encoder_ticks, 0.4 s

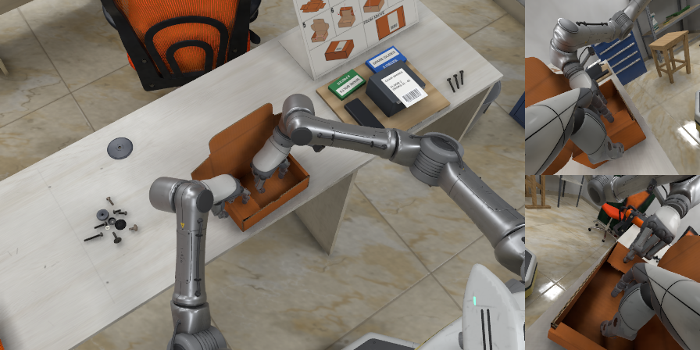R joints 66 24 -49 75 89 -78 -41, 677 19 20, -5 -5 -100, -11 99 -4, 31, tips 13 18 134, 16 84 135, 7 47 80, -11 44 71. L joints 45 32 -16 95 85 -94 -36, 646 152 64, -7 -13 -99, -11 99 -13, 25, tips 14 -23 134, 16 -83 136, 6 -47 80, -11 -43 71. Torso joints 574. Base. Camera 120 373 1302, 41 -24 -88, -52 -86 -1
2797,2319,1489,2904,3058,1165,1587,31,13,18,134,16,84,135,7,47,80,-11,44,71,2555,2417,1869,3125,3010,980,1643,25,14,-23,134,16,-83,136,6,-47,80,-11,-43,71,574,0,0,2048

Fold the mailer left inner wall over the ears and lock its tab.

2797,2314,1480,2898,3051,1165,1588,35,13,18,134,15,92,136,7,47,80,-11,44,71,2561,2418,1858,3119,3002,974,1644,21,14,-28,134,16,-82,136,6,-47,80,-11,-43,71,574,0,0,2048
